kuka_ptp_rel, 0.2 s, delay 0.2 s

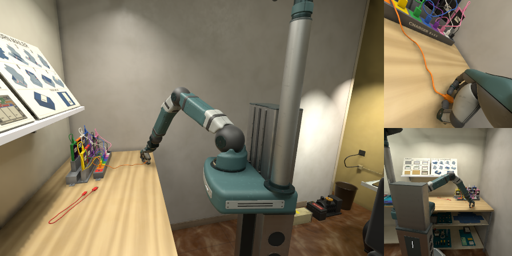R joints 52 58 85 -2 -6, 483 -518 -4, -3 -6 -100, 68 -73 3, 9, tips 18 29 106, 18 62 108, 7 44 68. Torso joints 650. Base. Camera 251 696 501, -6 -98 -20, -100 6 3

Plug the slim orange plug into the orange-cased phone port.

PTP_REL {A1 -0.08, A2 0.70, A3 -0.74, A4 0.21, A5 -0.69}
GRIP(7.3)
SET_index({index_x 0.5, index_y 1.5, index_z -0.1})
SET_middle({middle_x 0.0, middle_y 0.1, middle_z 4.6})
